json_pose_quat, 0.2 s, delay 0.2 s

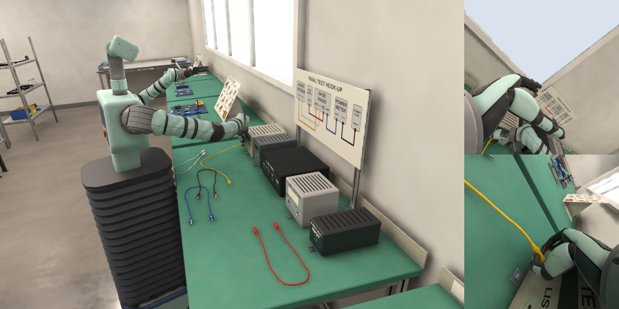R 612 9 889, 22 -6 -97, 25 97 0, 0, tips 22 31 90, 16 48 91, 6 38 53. L 465 197 1312, -2 -98 18, -100 2 3, 81, tips 13 10 103, 18 -89 104, 3 -89 105. Base. Camera -135 -1375 1553, 40 82 -42, 88 -46 -7
{"right": {"position": [0.612, 0.009, 0.889], "rotation": [0.115, 0.124, 0.986, -0.015], "gripper": 0.000, "thumb": [0.022, 0.031, 0.090], "index": [0.016, 0.048, 0.091], "middle": [0.006, 0.038, 0.053]}, "left": {"position": [0.465, 0.197, 1.312], "rotation": [0.555, 0.456, -0.450, 0.530], "gripper": 0.081, "thumb": [0.013, 0.010, 0.103], "index": [0.018, -0.089, 0.104], "middle": [0.003, -0.089, 0.105]}, "base": [0.000, 0.000, 0.000]}

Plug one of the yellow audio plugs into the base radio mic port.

{"right": {"position": [0.622, 0.002, 0.886], "rotation": [0.114, 0.127, 0.985, -0.015], "thumb": [0.017, 0.047, 0.080], "index": [0.019, 0.030, 0.079]}, "left": {"position": [0.467, 0.196, 1.311], "rotation": [0.554, 0.457, -0.451, 0.530]}}
